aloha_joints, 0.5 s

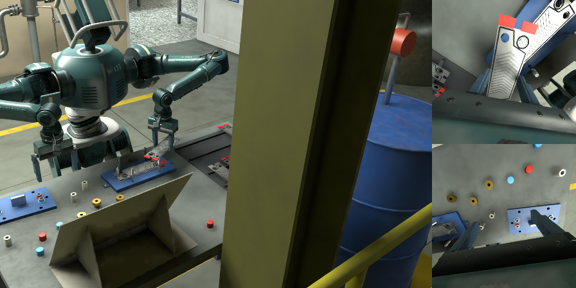R joints 126 72 -122 125 -79 86 -130, 359 -302 169, 1 0 -100, 0 -100 0, 110. L joints 104 44 -110 134 -90 76 24, 311 146 101, 0 1 -100, -89 -45 0, 58. Torso joints 412. Base. Camera 1640 -743 1041, -65 57 -50, 63 77 6
[1.819, 0.775, -1.928, 2.334, -1.564, 1.332, 0.427, 0.52, 2.205, 1.248, -2.124, 2.174, -1.387, 1.504, -2.275, 1.00, 0.412, 0.000, 0.000, 0.000]

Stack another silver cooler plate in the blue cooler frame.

[1.777, 0.400, -1.844, 2.209, -1.529, 1.308, 0.221, 0.48, 2.207, 1.248, -2.122, 2.173, -1.383, 1.507, -2.275, 1.00, 0.411, 0.000, 0.000, 0.000]
